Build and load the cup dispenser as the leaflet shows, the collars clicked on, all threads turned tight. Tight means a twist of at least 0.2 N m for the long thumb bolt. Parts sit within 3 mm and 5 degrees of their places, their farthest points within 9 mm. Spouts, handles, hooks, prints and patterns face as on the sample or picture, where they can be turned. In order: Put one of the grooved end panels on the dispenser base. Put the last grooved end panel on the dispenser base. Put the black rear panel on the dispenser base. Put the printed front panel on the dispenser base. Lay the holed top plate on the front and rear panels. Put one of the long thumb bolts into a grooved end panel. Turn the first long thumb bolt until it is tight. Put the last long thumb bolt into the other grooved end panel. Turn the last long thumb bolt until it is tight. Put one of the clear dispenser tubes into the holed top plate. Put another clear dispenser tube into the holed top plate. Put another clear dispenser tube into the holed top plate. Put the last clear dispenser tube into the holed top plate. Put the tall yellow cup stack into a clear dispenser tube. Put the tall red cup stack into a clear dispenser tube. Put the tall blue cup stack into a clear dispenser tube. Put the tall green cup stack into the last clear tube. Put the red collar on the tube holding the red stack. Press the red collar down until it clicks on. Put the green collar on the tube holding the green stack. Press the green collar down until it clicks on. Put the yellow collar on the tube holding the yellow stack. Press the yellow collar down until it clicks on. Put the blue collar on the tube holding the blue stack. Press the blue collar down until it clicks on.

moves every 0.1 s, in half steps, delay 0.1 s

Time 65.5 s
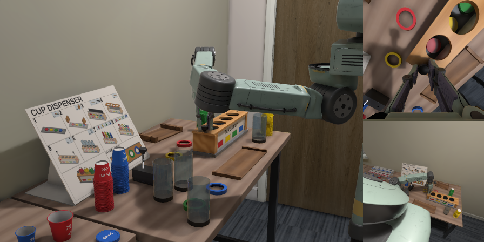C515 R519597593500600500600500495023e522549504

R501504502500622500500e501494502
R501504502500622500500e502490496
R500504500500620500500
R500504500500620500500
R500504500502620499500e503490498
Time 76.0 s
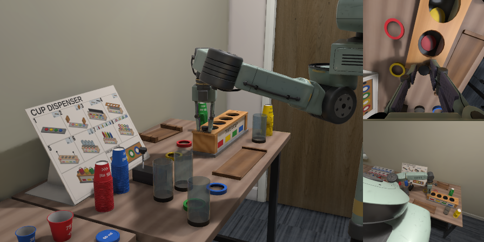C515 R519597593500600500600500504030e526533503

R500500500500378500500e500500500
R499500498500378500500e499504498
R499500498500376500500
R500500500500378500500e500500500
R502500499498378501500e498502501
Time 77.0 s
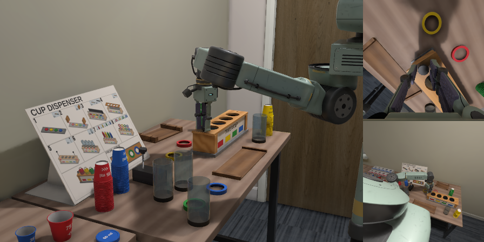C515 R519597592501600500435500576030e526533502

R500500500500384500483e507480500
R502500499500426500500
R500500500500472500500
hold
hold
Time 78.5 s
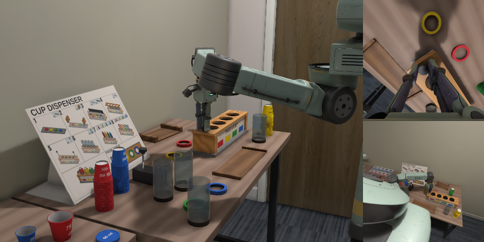C515 R519597592500600500477500597023e524539502

R498500501500622500500
R498500501502622499500
R498500501502622499500
R498500501502622499500
R500500503502620499500
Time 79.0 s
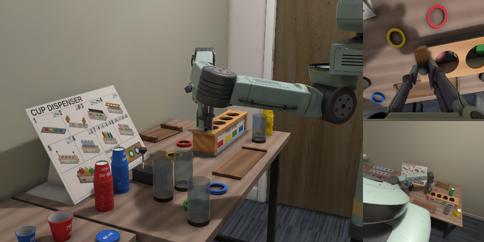C515 R519597593500600499578500563023e522547503

R500500503502620499500e494532505
R500500503502620499500e498508501
R501500502502624499500e502492496
R501500502502622499500
R501500502502624499500
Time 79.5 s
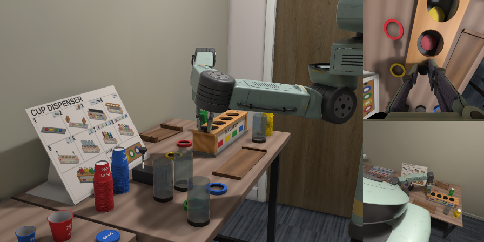C515 R519597593500600500591500458023e522549504

R501500502502622499500e502494499
R500500500500624500500
R500500500500624500500
R500500500500624500500e498508501
R500500500500620500500e503482498
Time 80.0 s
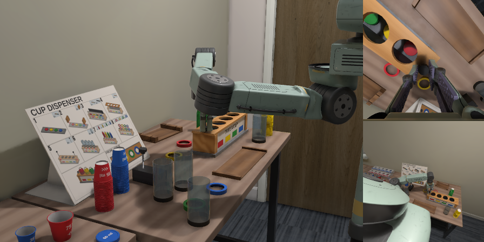C515 R519597593500600500501500400023e522551504

R500500500500622500500
R500500500500624500500
R500500500500624500500
R499500498500624500500
R499500498500616500500
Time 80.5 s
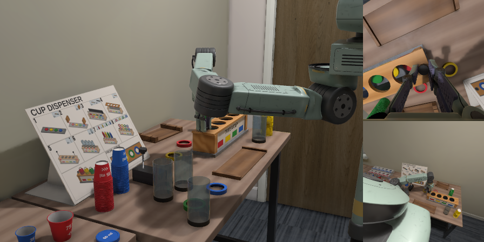C515 R519597592500600500411500455023e521553504

R499500498500574500500
R500500500500528500500
hold
hold
R500500500500500500510
R500500500500500500507
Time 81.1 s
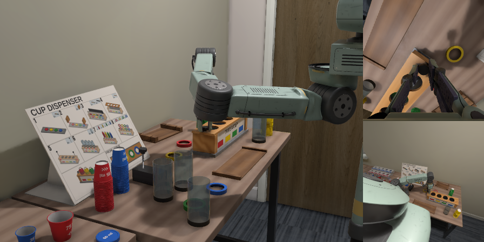C515 R519597592500600500401500487023e521555504

hold
hold
R500500500500492500500
R500500500500450500500
R500500500500404500500
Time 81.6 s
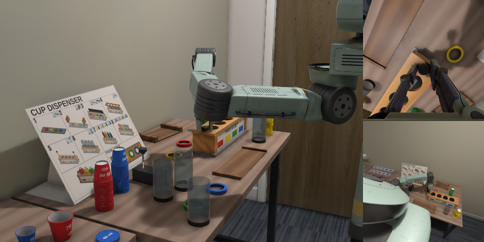C515 R519597592500600500402500481030e521554504

R500500500500382500500
R501500502500380500500
R501500502500378500500
R500500500500376500500
R500500500500378500500
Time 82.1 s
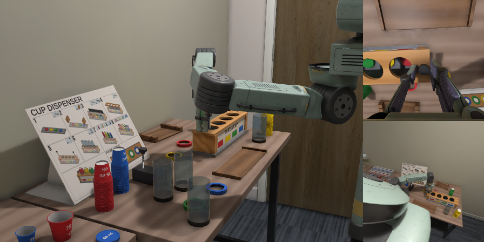C515 R520597593500600500470500404030e522547503

R498500501500378500500
R498500501500378500500
R498498501500378500500
R499498498500378500500
R500500500500376500500
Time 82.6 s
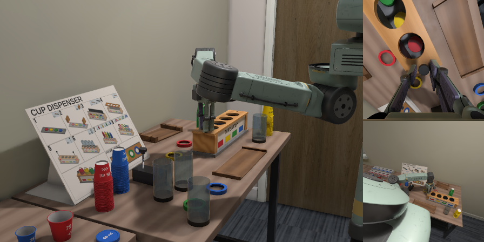C515 R519597593500600500573499432030e524539503

R498500501501378502500
R498500501500376500500
R499500498500378500500e507482500
R499500498500376500500e502498499
R499500498500378500500e502498499
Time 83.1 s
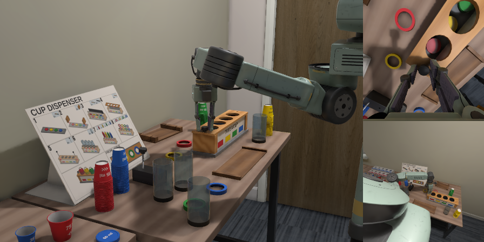C515 R519597593500600500593500537030e526533503

R500500500500380500500e497506500
R502500499500376500500
R502500499500380500500e499504498
R500500497500378500500e499506498
R500500500500378500500e500500500
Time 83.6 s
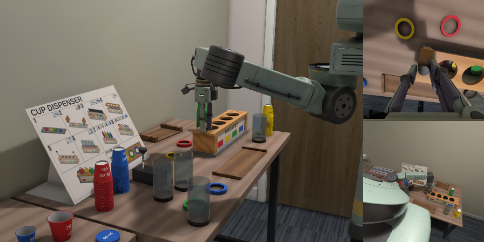C515 R519597593500600500508500600030e526534502

R500500500499376498500e500500500
R502500499499378498500
R502500499500378500500e510474503
R502500499498386501483
R500500500500426500500
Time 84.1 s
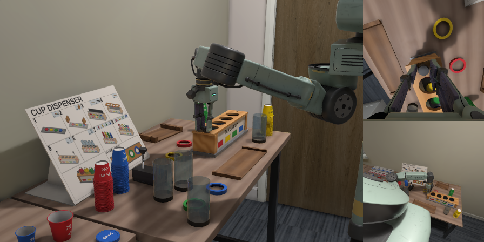C515 R519597592500600500414500551030e528528503

R500500500500472500500
hold
hold
hold
hold
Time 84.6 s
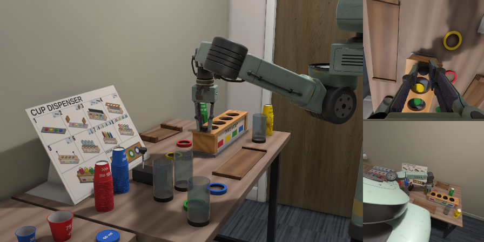C515 R519598592500600500405500530023e528527503

hold
R500500500500510500500
R500500500500550500500
R498500501500594500500
R498500501500618500500
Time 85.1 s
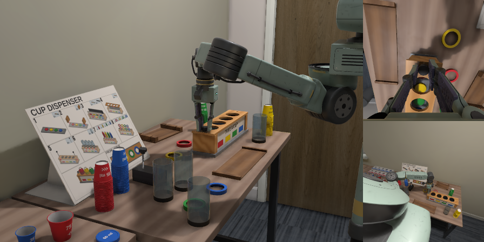C515 R519598592500600500415500553023e527530503

R498500501500622500500e485544496
R498500501502622499500
R498500501502620499500
R498500501500624500500
R498500501500622500500
